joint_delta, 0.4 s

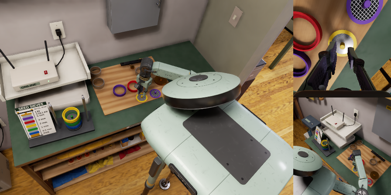R joints 91 94 -78 130 -80 96 -62, 552 -155 868, 0 0 -100, -98 -21 0, 23. Torso joints 619. Base. Camera -50 462 1975, 40 -44 -80, -64 -76 11

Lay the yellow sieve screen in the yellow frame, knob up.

R502484466508467484505500 B500500500
